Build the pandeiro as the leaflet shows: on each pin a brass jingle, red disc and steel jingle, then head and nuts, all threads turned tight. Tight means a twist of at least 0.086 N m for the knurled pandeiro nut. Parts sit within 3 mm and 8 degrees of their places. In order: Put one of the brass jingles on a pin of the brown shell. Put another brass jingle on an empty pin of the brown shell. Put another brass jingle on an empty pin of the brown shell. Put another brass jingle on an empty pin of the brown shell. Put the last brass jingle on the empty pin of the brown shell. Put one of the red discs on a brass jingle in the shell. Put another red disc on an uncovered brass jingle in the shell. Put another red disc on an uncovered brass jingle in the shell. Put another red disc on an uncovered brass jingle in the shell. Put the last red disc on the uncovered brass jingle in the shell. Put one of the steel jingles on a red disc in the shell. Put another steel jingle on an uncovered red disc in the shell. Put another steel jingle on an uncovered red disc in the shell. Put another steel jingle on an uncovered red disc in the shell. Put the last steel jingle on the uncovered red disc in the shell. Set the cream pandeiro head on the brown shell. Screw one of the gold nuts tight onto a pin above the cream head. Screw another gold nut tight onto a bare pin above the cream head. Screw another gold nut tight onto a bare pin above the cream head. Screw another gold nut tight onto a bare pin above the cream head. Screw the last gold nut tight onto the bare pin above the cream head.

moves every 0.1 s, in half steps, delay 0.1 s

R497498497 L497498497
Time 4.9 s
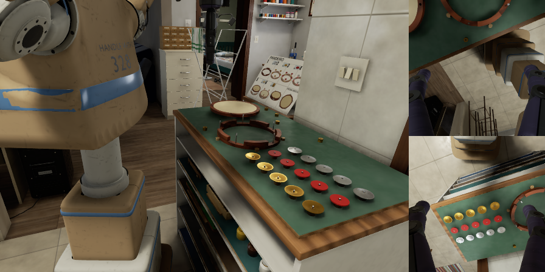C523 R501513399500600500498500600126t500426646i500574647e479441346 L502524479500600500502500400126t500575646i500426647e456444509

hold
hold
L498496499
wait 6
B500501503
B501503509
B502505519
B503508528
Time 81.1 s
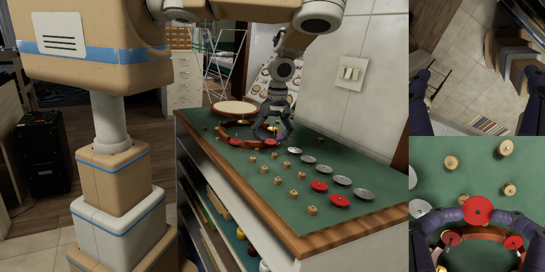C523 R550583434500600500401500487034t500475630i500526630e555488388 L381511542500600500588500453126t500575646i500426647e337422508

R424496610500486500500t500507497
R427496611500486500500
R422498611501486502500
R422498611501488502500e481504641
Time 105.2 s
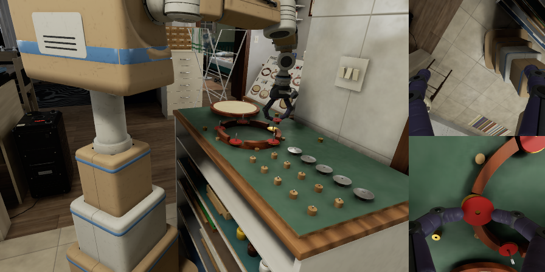C523 R573583486500600500406500466034t500475630i500526631e549491443 L381511542500600500588500453126t500575646i500426647e336423507

R497496505500502500500
hold
hold
R499506496
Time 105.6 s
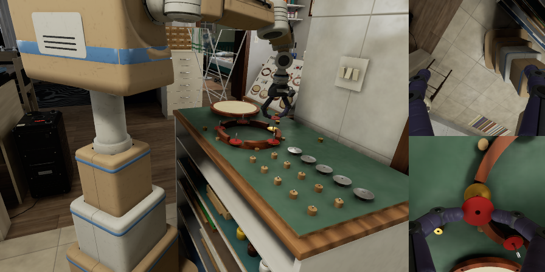C523 R573583489500600500406500467034t500475630i500526631e547492447 L381511542500600500588500453126t500575646i500426647e336423507

R499514496
R497516497
R497516497
R497526497
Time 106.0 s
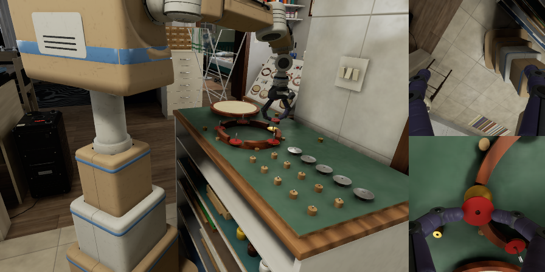C523 R573586489500600500406500467034t500475630i500526631e546494448 L381511542500600500588500453126t500575646i500426647e336423507

R497538497
R495538497
R497528497
R497512497
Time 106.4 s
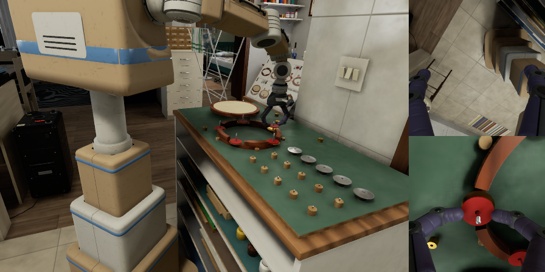C523 R573594489500600500406500467034t500475630i500526631e542500452 L381511542500600500588500453126t500575646i500426647e336423507

hold
hold
hold
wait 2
R496498493
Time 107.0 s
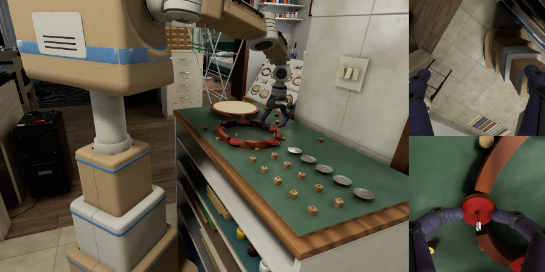C523 R573595489500600500406500467034t500475630i500526631e542500452 L381511542500600500588500453126t500575646i500426647e336423507

hold
R496498493
Rt500507497i500489496
hold
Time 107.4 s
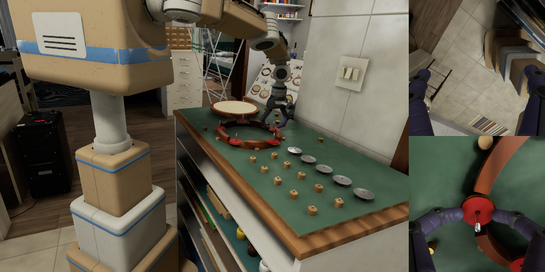C523 R573595489500600500406500467034t500475630i500526631e542500451 L381511542500600500588500453126t500575646i500426647e336423507

Rt500506497i500491497
Rt500502499i500496499
Rt500499500i500501500
Rt500497500i500503500
Rt500495500i500506500
Rt500495500
Ri500503500
Rt500498500
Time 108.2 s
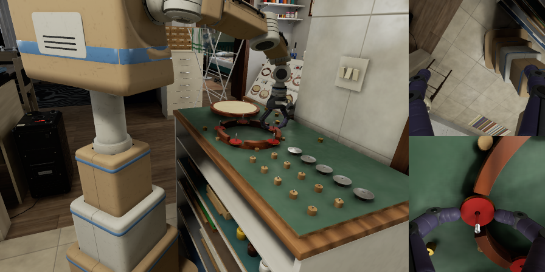C523 R573595489500600500406500467043t500471630i500530630e542500451 L381511542500600500588500453126t500575646i500426647e336423507

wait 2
R497494497
R497482497
R496468495
R497450484500502500500
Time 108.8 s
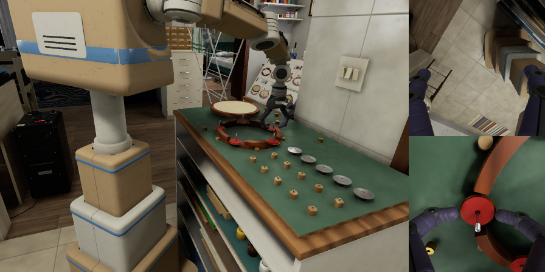C523 R573594489500600500406500467045t500469630i500531630e543499451 L381511542500600500588500453126t500575646i500426647e336423507

R499436469500504500500
R505448438500510500500
R508472408500518500500
R511492382501524502500e544488389
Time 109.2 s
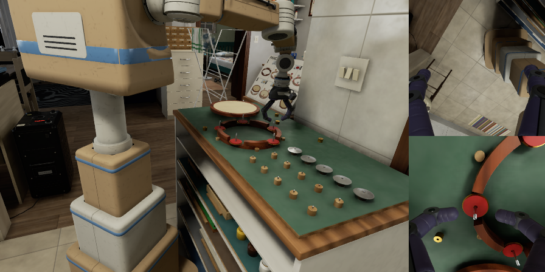C523 R574584483501600500405501470045t500469630i500531630e551492439 L381511542500600500588500453126t500575646i500426647e336423507

R514500371501526502500
R515502366501526502500
R513502373501526502500
R512510386498524501500
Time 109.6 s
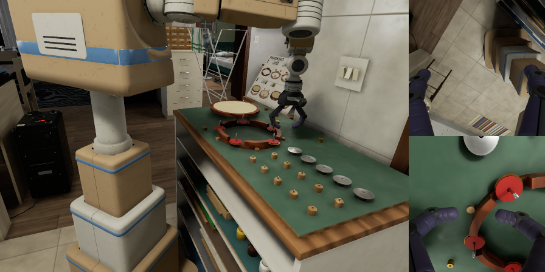C523 R577584455500600501401500490045t500469630i500531630e558490407 L381511541500600500588500453126t500575646i500426647e336423507

R509520410498518501500
R504526444498512501500
R500528473
R498518492
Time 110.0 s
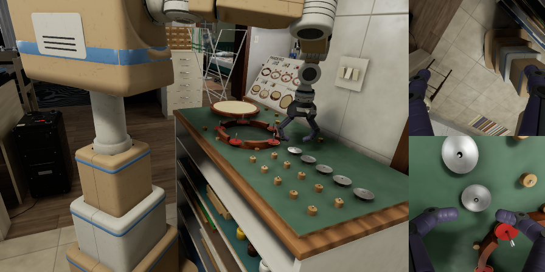C523 R579588439500600500400500502045t500469630i500531630e557491399 L381511541500600500588500453126t500575646i500426647e337423507

R498506499
hold
hold
hold
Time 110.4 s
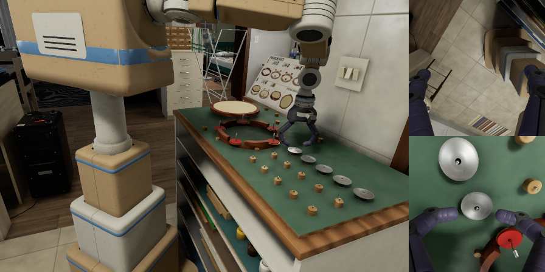C523 R579591439500600500400500502045t500469630i500531630e557491399 L381511542500600500588500453126t500575646i500426647e337423507

hold
R497496503
hold
R499496502
hold
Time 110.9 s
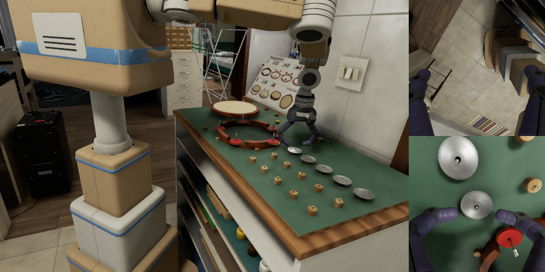C523 R579590439500600500400500502045t500469630i500531630e557491399 L381511542500600500588500453126t500575646i500426647e337423507

hold
R496506499502500499500
R496516499
R496520499
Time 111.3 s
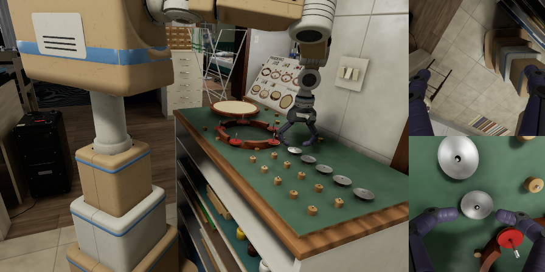C523 R579592439500600500400500502045t500469630i500531630e557492399 L381511542500600500588500453126t500575646i500426647e337423507

R498518499
R498512499
hold
hold
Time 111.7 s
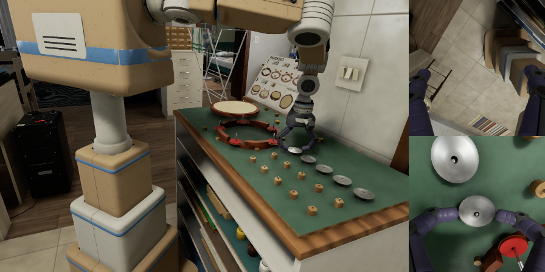C523 R579596439500600500400500502045t500469630i500531630e557493401 L381511542500600500588500453126t500575646i500426647e337423507

hold
Rt500506500i500495500
R498496501
Ri500495500
Rt500502499i500495499
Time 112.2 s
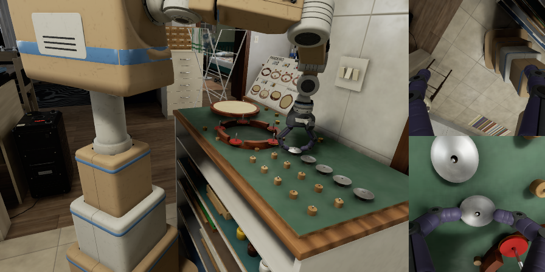C523 R579595440500600501400500502038t500473630i500528630e557493401 L381511542500600500588500453126t500575646i500426647e337423507

R498498499t500502499
R498496499t500503498i500495498
R498488499t500503499
R498474499i500495498
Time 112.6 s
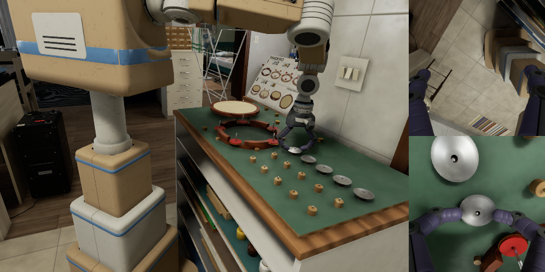C523 R579595440500600500400500502037t500474630i500527630e557493401 L381511542500600500588500453126t500575646i500426647e337423507

R494452502t500503499
R488436508498504501500
R471442527498510501500
R453464545500518500500
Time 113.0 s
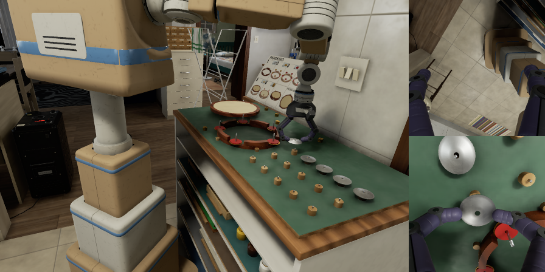C523 R578586441500600500400500504037t500473630i500527630e557490398 L381511541500600500588500453126t500575646i500426647e337423507

R440482559500522500500e503498537
R437492560500522500500e503500547
R449498546500518500500
R467500529500512500500
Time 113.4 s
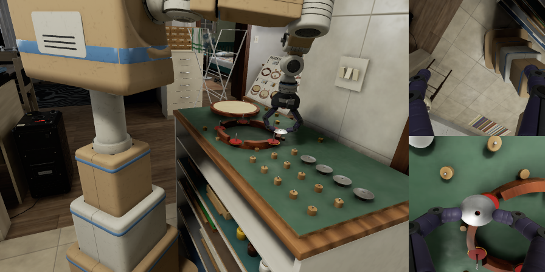C523 R567583453500600500402500518037t500473630i500527630e558489404 L381511542500600500588500453126t500575646i500426647e337422508

R483496513501506502500
hold
hold
hold
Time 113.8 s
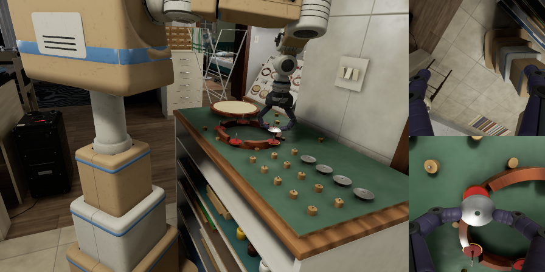C523 R564583455500600500402500522037t500473630i500527630e558490407 L381511542500600500588500453126t500575646i500426647e336423507

hold
hold
hold
R499498496
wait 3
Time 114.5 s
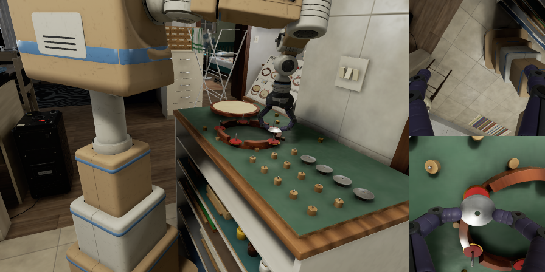C523 R564583455500600500402500522037t500473630i500527630e558490407 L381511542500600500588500453126t500575646i500426647e336423507

R498506501
R499514502
R498518501
R498518501
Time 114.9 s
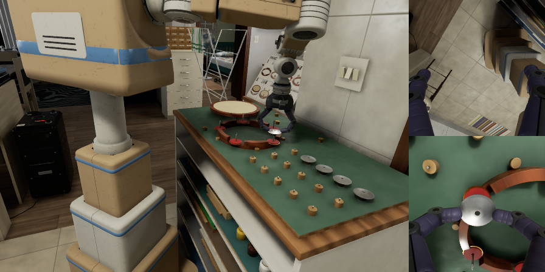C523 R564586455500600500402500522037t500473630i500527630e558491408 L381511542500600500588500453126t500575646i500426647e336423507

R496524501
R496530499
R498530499
R498524499
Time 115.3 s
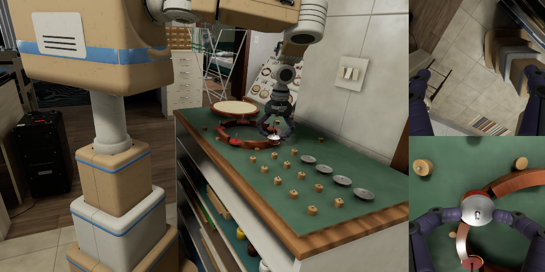C523 R564591455500600500402500522037t500473630i500527630e558493410 L381511542500600500588500453126t500575646i500426647e336423507

R498514499
hold
hold
hold
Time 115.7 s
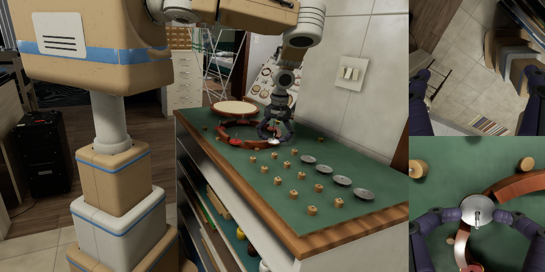C523 R564594455500600500402500522037t500473630i500527630e557495411 L381511542500600500588500453126t500575646i500426647e336423507

Rt500502500i500497499
Rt500501500i500499500
Rt500498500i500502500
Rt500496500i500504500
hold
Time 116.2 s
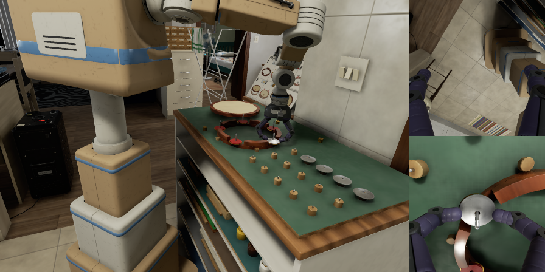C523 R564594455500600500402500522038t500472630i500528631e557495410 L381511542500600500588500453126t500575646i500426647e336423507

Rt500497500
hold
hold
R498490499
R498476499
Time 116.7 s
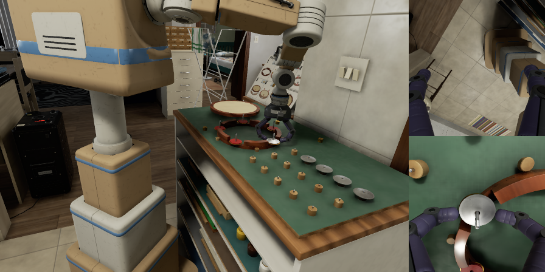C523 R564594455500600500402500522045t500469630i500531631e557495410 L381511542500600500588500453126t500575646i500426647e336423507

R502460493
R509444483500498500500
R524444462500494500500
R542466431500488500500
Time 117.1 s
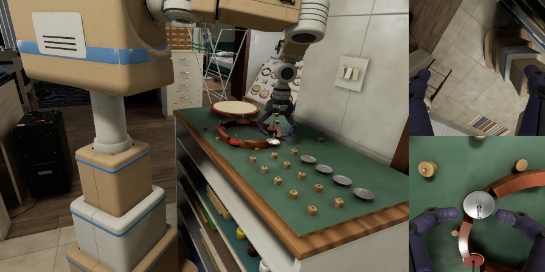C523 R566586453500600501402500521045t500469630i500531631e558490405 L381511542500600500588500453126t500575646i500426647e336423507

R558488408500484500500
R567498395500480500500
R564506398500480500500
R555516411499484498500
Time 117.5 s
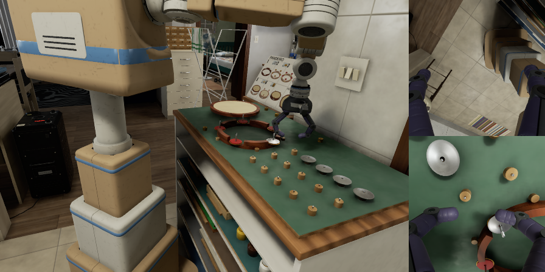C523 R576583437500600501401500511045t500469630i500531631e557488394 L381511541500600500588500453126t500575646i500426647e336423507

R539524434499490498500
R521528465499494498500
R507524488
R499514498
